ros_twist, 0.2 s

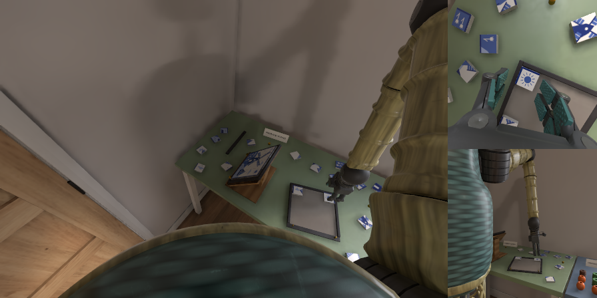R 458 -570 85, 14 -19 -97, -93 30 -20, 63. Camera 126 -12 882, 63 -8 -77, -12 -99 0

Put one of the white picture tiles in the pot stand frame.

twist: {linear: {x: 0.078, y: 0.148, z: 0.170}, angular: {x: 0.05, y: 0.03, z: 0.67}}
gripper: {position: 0.063}
